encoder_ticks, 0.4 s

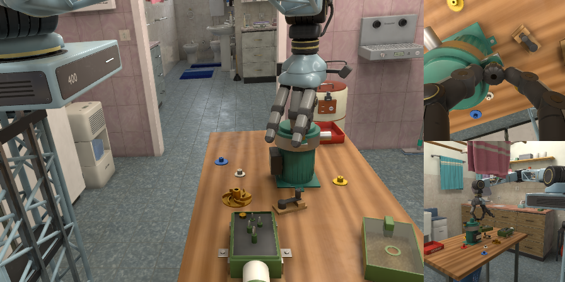R joints 42 83 79 115 -88 77 -169, 639 109 190, 0 0 -100, -50 -87 0, 25, tips 0 -26 178, 30 123 158, 0 22 180, -30 123 158. Torso joints 676. Base. Camera 486 -658 488, -8 92 -39, 100 6 -7
2530,2992,2946,3353,1044,2924,128,25,0,-26,178,30,123,158,0,22,180,-30,123,158,676,0,0,2048

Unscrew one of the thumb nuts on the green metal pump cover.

2530,2994,2945,3353,1043,2923,452,38,0,-33,177,30,125,158,0,30,179,-30,125,157,678,0,0,2048
